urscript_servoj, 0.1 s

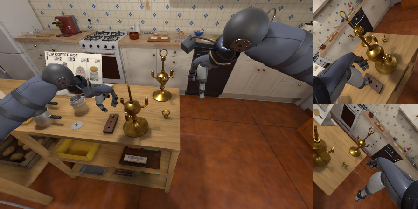R joints 105 53 -75 120 -103 94 -115, 489 -189 313, 0 0 -100, 100 0 0, 96, tips 15 -12 123, 21 106 124, 4 106 125, -13 107 122, -28 104 102. L joints 69 49 -55 109 74 -75 14, 545 161 190, 0 -1 -100, -77 64 -1, 26, tips 15 -26 124, 23 -67 125, 7 -67 125, -10 -40 66, -21 -39 60. Torso joints 683. Base. Camera 133 -8 561, 74 -8 -67, -10 -99 0
servoj([1.8280, 0.9231, -1.3018, 2.0928, -1.7939, 1.6452, -2.0117]) # right
rq_move(0) # right
set_thumb([0.015, -0.012, 0.123]) # right
set_index([0.021, 0.106, 0.124]) # right
set_middle([0.004, 0.106, 0.125]) # right
set_ring([-0.013, 0.107, 0.122]) # right
set_little([-0.028, 0.104, 0.102]) # right
servoj([1.2040, 0.8523, -0.9607, 1.8955, 1.2861, -1.3144, 0.2390]) # left
rq_move(186) # left
set_thumb([0.015, -0.026, 0.124]) # left
set_index([0.023, -0.067, 0.125]) # left
set_middle([0.007, -0.067, 0.125]) # left
set_ring([-0.010, -0.040, 0.066]) # left
set_little([-0.021, -0.039, 0.060]) # left
set_torso([0.683])
set_base([0.000, 0.000, 0.0000])

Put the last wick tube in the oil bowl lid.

servoj([1.8283, 0.9218, -1.3022, 2.0924, -1.7941, 1.6459, -2.0111]) # right
servoj([1.1591, 0.8510, -0.9783, 1.8066, 1.1850, -1.2597, 0.2906]) # left
rq_move(185) # left
set_thumb([0.015, -0.027, 0.124]) # left
set_index([0.023, -0.068, 0.125]) # left
set_little([-0.021, -0.039, 0.059]) # left
set_base([0.000, 0.000, -0.0003])
